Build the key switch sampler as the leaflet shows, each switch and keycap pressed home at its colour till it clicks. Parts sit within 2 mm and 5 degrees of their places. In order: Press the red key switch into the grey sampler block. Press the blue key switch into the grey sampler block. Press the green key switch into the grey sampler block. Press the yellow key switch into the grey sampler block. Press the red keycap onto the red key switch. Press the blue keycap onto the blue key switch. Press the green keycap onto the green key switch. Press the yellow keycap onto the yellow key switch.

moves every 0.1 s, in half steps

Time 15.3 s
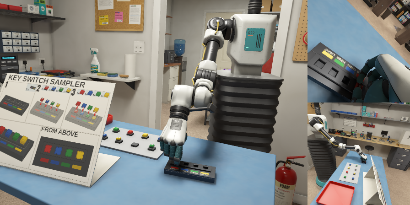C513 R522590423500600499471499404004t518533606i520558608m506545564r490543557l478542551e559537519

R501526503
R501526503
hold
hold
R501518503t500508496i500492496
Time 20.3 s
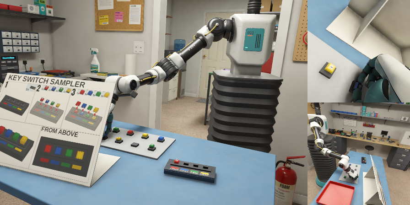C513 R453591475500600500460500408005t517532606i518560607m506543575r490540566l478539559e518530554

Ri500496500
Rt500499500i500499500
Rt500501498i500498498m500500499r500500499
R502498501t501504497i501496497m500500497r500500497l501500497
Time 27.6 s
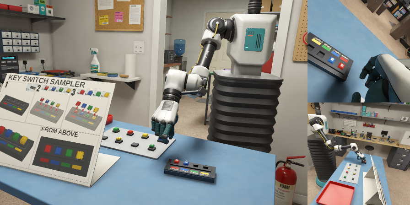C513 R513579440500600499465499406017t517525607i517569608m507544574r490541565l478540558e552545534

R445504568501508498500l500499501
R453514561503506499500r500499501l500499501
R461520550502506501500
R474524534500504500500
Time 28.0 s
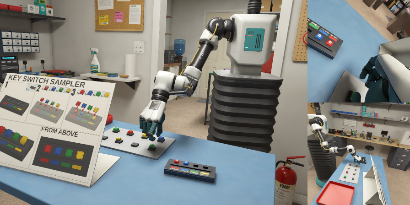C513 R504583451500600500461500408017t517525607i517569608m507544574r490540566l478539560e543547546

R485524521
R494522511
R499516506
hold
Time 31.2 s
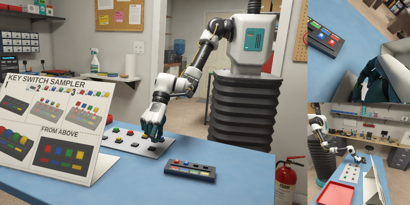C513 R507583449500600500462500408004t518532607i518558608m507545563r490541557l479541552e544548546

R565464439500494500500r500501499l500501499
R571474433500494500500
R572482431500492500500
R571486433499492502500
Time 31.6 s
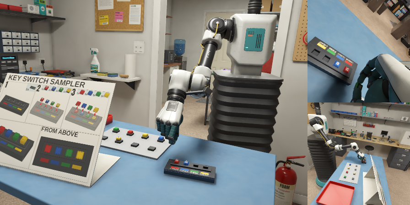C513 R521579434500600500466500406004t518532607i518558608m507545563r490542556l478542551e555545532

R568490438499494502500
R562494444500494500500
R553498453500494500500
R545500460
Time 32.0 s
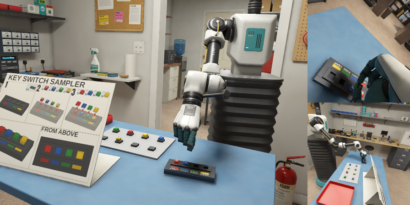C513 R533579422500600501471501404004t518532607i518558608m507545563r490542556l478542551e565540521

R533506470499496502500
R525510477
R514512489
R506508497498500499500
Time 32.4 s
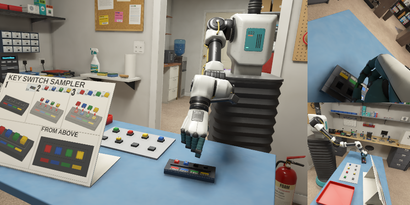C513 R537581418499600501472500404004t518532607i518558608m507545563r490542556l478542551e569537517

hold
hold
hold
R501508503
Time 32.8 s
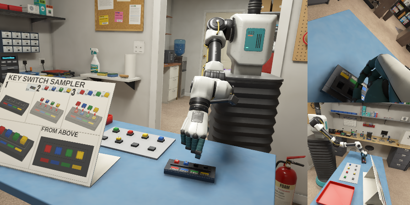C513 R537582418500600500472500404004t518532607i518558608m507545563r490542556l478542551e568537517

R500518504
R499522506
R500520504500502500500
R500518504
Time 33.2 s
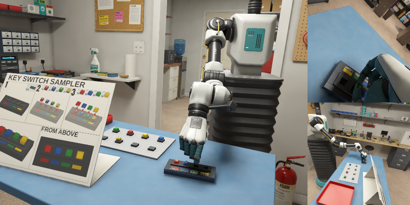C513 R536587419500600501471501404004t518532607i518558608m507545563r490542556l478542551e568538517

R501514503
R502510501
R504506502
R504504502
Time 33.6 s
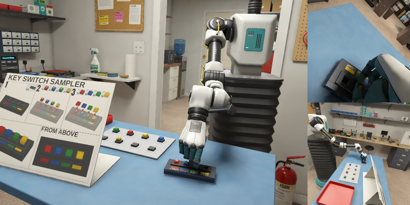C513 R536590419500600500471500404004t518533607i518558608m507545563r490542556l478542551e568538517

R503504504
hold
R503500504
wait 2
R503504504t500509495i502489494m500500501r500501500l500500501
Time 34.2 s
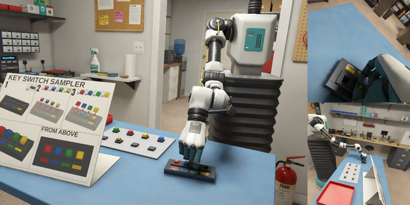C513 R536590419500600500471500404004t518533607i518558608m507545563r490542556l478542551e568538517

R503508504t500514492i503485490
R503512504
R503516504m500500499
R504520502i502485491l500500499
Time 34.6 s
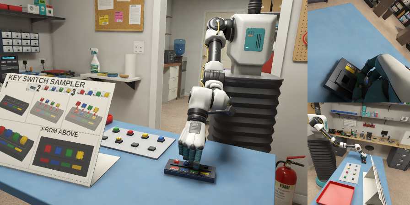C513 R536591419500600499471499404004t518533607i520558607m507545563r490543556l478542552e568537517

R504524502
Rt501515492
hold
hold
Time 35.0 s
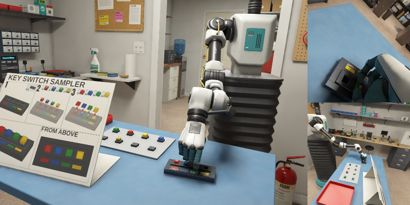C513 R536591419500600499471499404004t518532607i520558607m507545563r490543556l478542551e568537517

R503516504t501508496i501492496
R503510504t499500500i500499500
R504506502t500497500i500502500
R505502503t500495501i500504500
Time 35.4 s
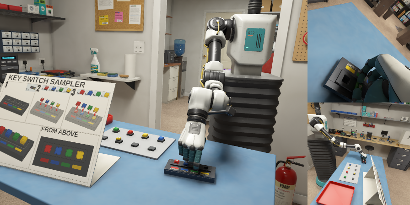C513 R536591419500600500471500404005t518532606i520558607m507545563r490543556l478542551e568537517

R505498503t499491501i499511501m500499503r500499502l500499501
R503494504t499490502i498513501m500499507r500498504l501497503
R503486504t499491502i497511501m500499509r500499503l500499504
R500476504t499496500i498504500r500499507l501499503
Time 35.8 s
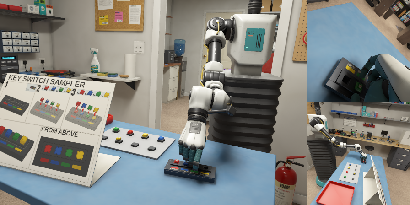C513 R536590419500600500471500404022t517521608i517572608m507543570r490541560l478540554e568538517

R490462511t500502499i499499500m499500505r500499505l501500506
R476452519t500504499i500497500r500499505
R452452536500502500500
R433460551500504500500m500500501
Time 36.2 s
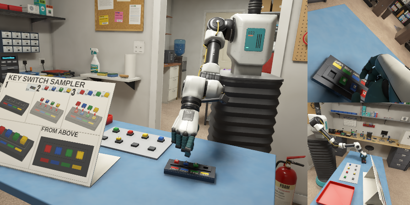C513 R529581424500600500470500405017t517524607i517569608m506543574r490540565l479539559e564540521

R419470562500504500500
R411480567500504500500
R411488567500504500500
R411492567500504500500
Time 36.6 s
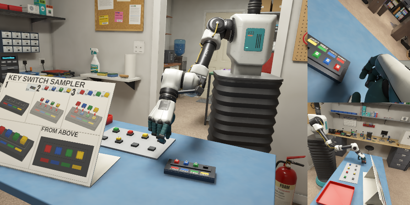C513 R510578438500600500467500405017t517525607i517569608m506543574r490540566l479539559e551543532

R411494567500506500500
R409496568
R411498567500504500500
R411498567500506500500
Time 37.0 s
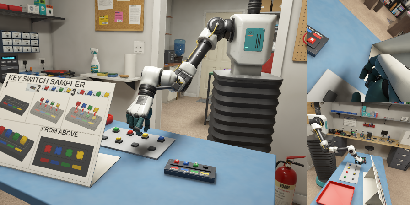C513 R491578452500600500464500407017t517525607i517569608m506543574r490540566l479539559e535542545

R416502562
R422508559500504500500
R435516552500504500500
R448520540500504500500
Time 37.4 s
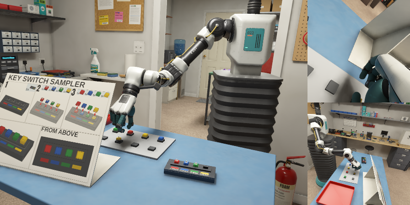C513 R475581464500600500461500408017t517525607i517569608m506543574r490540566l479539559e523537556

R462526530
R476528521
R490524511
R498514504
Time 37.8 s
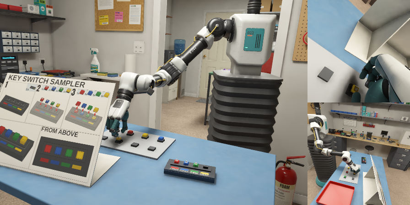C513 R470587467500600500461500408017t517525607i517569608m506543574r490540566l479539559e522535558

hold
R504498500
hold
hold
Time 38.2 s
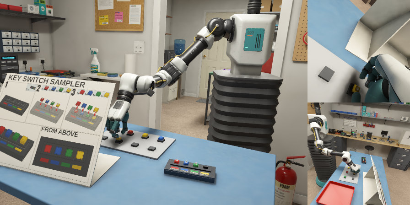C513 R470588467500600500461500408017t517525607i517569608m506543574r490540566l479539559e522536558

R499502502500502500500
R495506502500504500500
R496510503500504500500
R501510503t501504500i501495500
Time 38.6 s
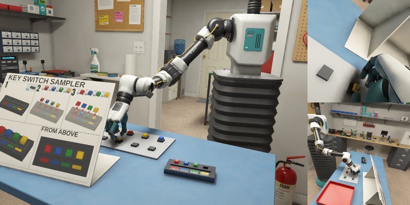C513 R469590467500600500459500409017t517525607i517569608m506543574r490540566l479539559e523536557

R504510502
R502506501i500495500
R502502501t500502500i500495500
Rt500502500i500495500
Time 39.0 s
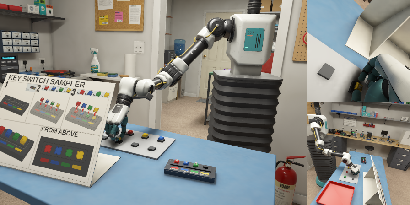C513 R469592467500600500459500409009t518529607i518563608m506543574r490540566l479539559e524537556

Rt500502500i501495500
Rt500503500i501495500
Rt500504500i501495500
Ri500495500
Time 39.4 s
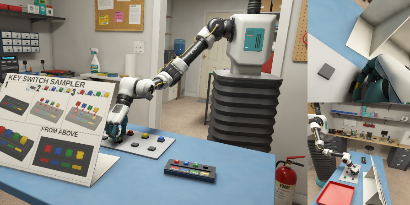C513 R469592467500600500459500409004t518532607i519558609m506543574r490540566l479539559e524537556

Rt500500499i500498499
Rt500503497i500496497m500500499r500500499l500500499
Rt500506496i501494496m500500497r500500497l500500497
hold
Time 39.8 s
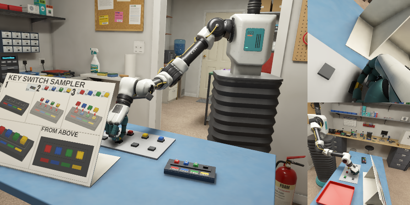C513 R469592467500600500459500409004t518532607i518558609m506543572r490540564l479539557e524537556

Ri501493496m500500497r500500497
Rm500500497r500500497l501501498
Rm500500497l501501498
Rm500500497r500500497l501501498
Rm500500497r500500497l500500498
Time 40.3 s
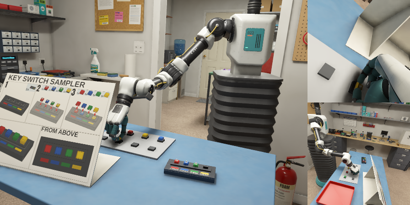C513 R469592467500600500459500409004t518532607i518558609m506543568r490540560l479540555e524537556

hold
R502488501m500500497r500501498l500500498
R504478500
R514464494
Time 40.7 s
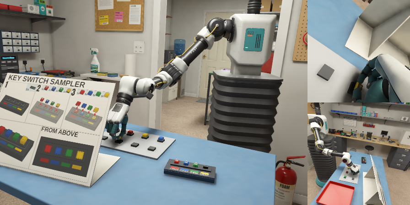C513 R469590467500600500459500409004t518532607i518558609m506544565r491541558l479540552e523536557

R525456486m500501498r499501499l500501499
R544454471500498500500
R565458457500496500500
R579468446500496500500t500505497r500501499
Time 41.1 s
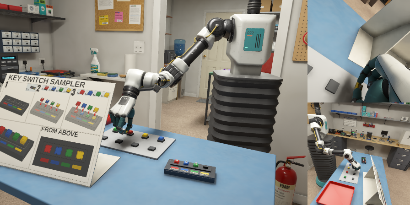C513 R478582461500600500460500408004t518532607i518558609m506545563r490542557l478541551e525538554

R586474443500494500500
R591482441
R591488441502496501500
R589494440500494500500
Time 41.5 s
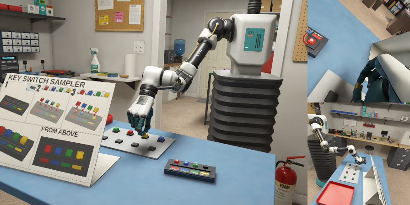C513 R496578449500600500463500407004t518532607i518558609m506545563r490542556l478541551e537543543

R588496442500494500500
R589496440500496500500
R591496441500496500500
R591496441499494502500
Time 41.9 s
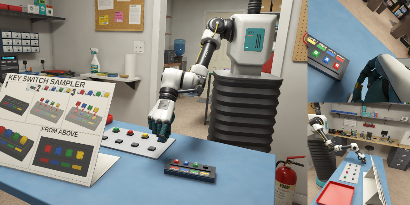C513 R514578436500600500466501406004t518532607i518558609m506545563r490542556l478541551e552544531

R588496444
R581496447500496500500
R577496452500496500500
R566498460
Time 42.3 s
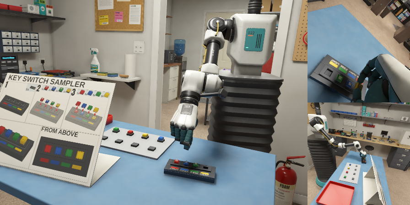C513 R531578424500600501469501405004t518532607i518558609m506545563r490542556l478541551e565540521

R556500466497498501500
R543506473498496499500
R532510481
R519512490
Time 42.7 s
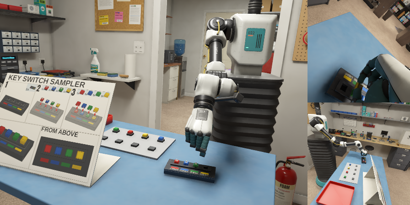C513 R541580417500600500471500404004t518532607i518558609m506545563r490542556l478541551e571537516

R508510497
R504506502
hold
hold
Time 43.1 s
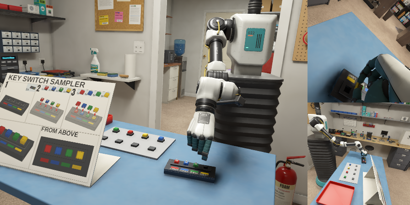C513 R542582417500600500471500404004t518532607i518558609m506545563r490542556l478541551e572537516

hold
R506508501
R509518500
R511522501
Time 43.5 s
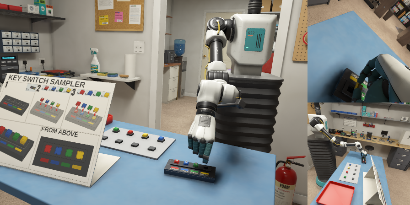C513 R543585416500600500471500404004t518532607i518558609m506545563r490542556l478541551e572537516

R508520502
R505518503
R504514502
R504510502
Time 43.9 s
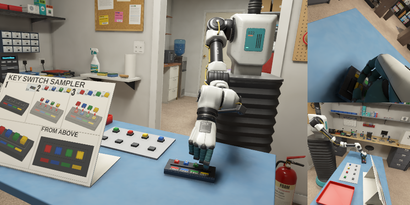C513 R543589416500600500471500404004t518532607i518558609m506545563r490542556l478541551e573537516

R504506502
R502504501
R502504501
hold
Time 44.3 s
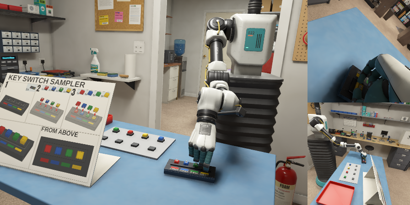C513 R543591416500600500471500404004t518532607i518558608m506545563r490542556l478541551e573537516

hold
R503504504t500506496i502491494
R503510504t500511494i503487492m500500501
R501512503t501513492i503485490
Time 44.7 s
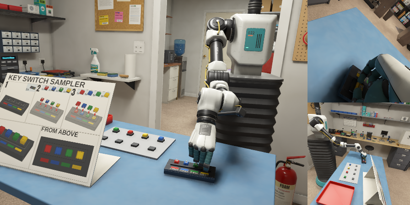C513 R543591416500600499471499404004t518533606i518558608m506545563r490542556l478541551e573537516

R501516503
R503520504m500501499
R503524504t500513493i502485491
hold
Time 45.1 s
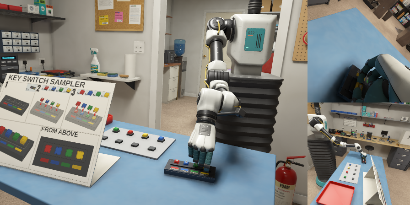C513 R543591416500600498471498404004t518533606i520558607m506545563r490542556l478541551e572537516

Rt501514493i502485492
hold
hold
R503516504t501511495i502489494
R503510504t501504498i501496498
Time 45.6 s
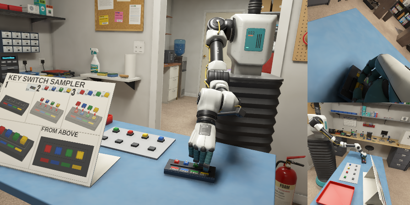C513 R543591416500600498471498404004t517533606i518558608m506545563r490542556l478541551e572537516

R503506504t500499500i500501500
R503502504t500496500i500503500
R503498504t500494500i499505500
R503496504502500501500t499490501i498512500m500499505r500500503l500499502
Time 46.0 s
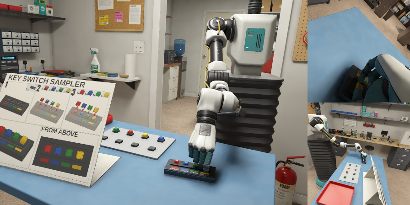C513 R543591416500600500471500404007t517531606i518560607m506545563r490542556l478541551e572537516

R503488504t499488502i498513501m500498507r500499504l500498505
R501478507t500489502i499509501m500498507r500500505l500499504
R494462515t500492500i500501501m500499507r500500504
R486452522t500502499i500498500r500500503l500500502
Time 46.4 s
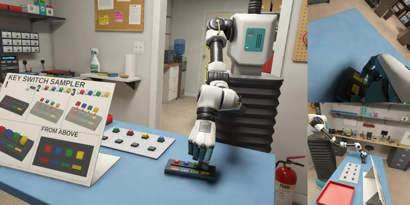C513 R543588417500600500471500404023t517520608i517572608m506543571r490542561l478540556e572538517

R467454537500502500500t500505499i500497500
R452460554500504500500r500500502
R437470569r500500502l501500502
R434476576500502500500m500500501
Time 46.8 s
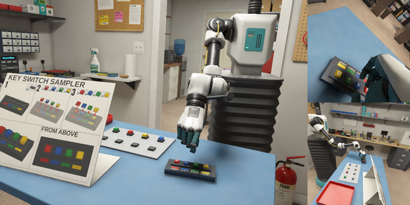C513 R533580428500600500469500405017t517524607i517569608m506543574r490542564l478540557e566544526

R432486580500504500500r500499501
R431490581r500499501l500500501
R430494579503504499500l500499501
R431496577503504499500r500499501
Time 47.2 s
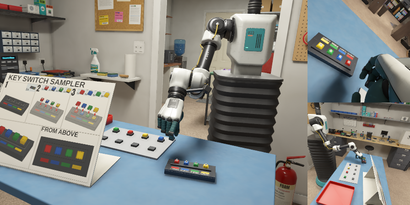C513 R518578444500600500467500406017t517525607i517569608m506543574r490541565l479539559e552549540

R430498579500504500500
R432498580500504500500
R430496579500504500500
R430496579500504500500
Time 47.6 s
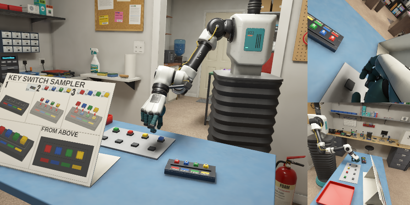C513 R503578461500600500464500407017t517525607i517569608m506543574r490540566l479539560e535546559

R430498579
R434502576500504500500
R438508572
R445512564
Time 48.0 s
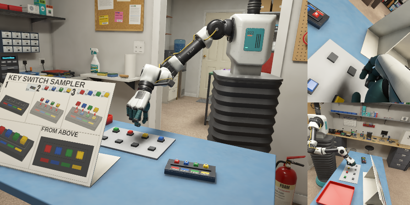C513 R489579477500600500462500408017t517525607i517569608m506543574r490540566l479539560e517533578

R455518553500502500500
R462522543
R475526530500502500500
R484526519
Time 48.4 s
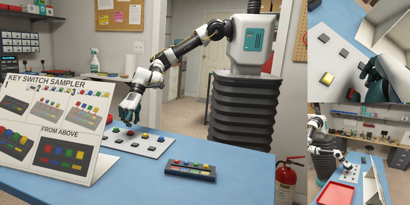C513 R480584487500600500461500408017t517525607i517569608m506543574r490540566l479539560e511523587

R494524508
R499516502
R503506499
hold
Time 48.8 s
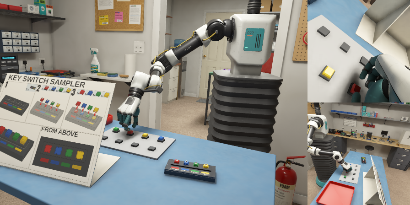C513 R479588488500600500461500408017t517525607i517569608m506543574r490540566l479539560e513526586

hold
R499502502
R496506503500502500500
R496510503
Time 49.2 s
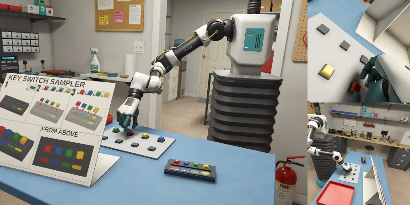C513 R478590488500600500460500408017t517525607i517569608m506543574r490540566l479539560e513526586

R500512500t501505500i501495500
R503510499
R503508499i501495500
Rt500502500i500495500
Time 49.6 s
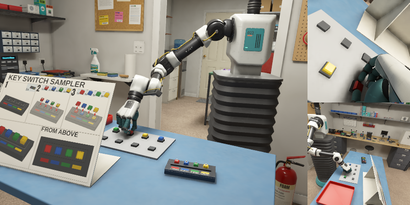C513 R478592488500600500460500408009t518529607i518564608m506543574r490540566l479539560e515529586

Rt500501500i500495500
Rt500502500i501495500
Rt500503500i501495500
Rt500500499i500499499
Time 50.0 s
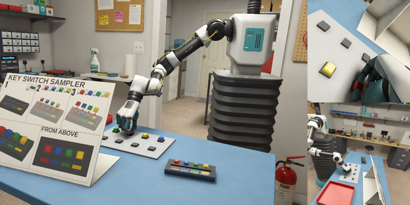C513 R478592488500600500460500408006t518531607i519559609m506543574r490540566l479539560e515529585

Rt500504497i500496497m500500498r500500498l500501499
Rt501508496i501493495m500500497r500500497l501500497
Rt501509496i502492496m500500497
Rt501509496i502489495m500500497r500500497l501501497
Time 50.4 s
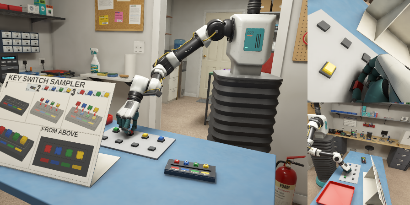C513 R478592488500600500460500408005t518532607i519560608m506543571r490540563l479539557e515529586

Rm500500497r500500497l501501497
Rm500500497
Rt500509495m500500497r500500497l500500498
hold
Rm500500497r500501497l500500498
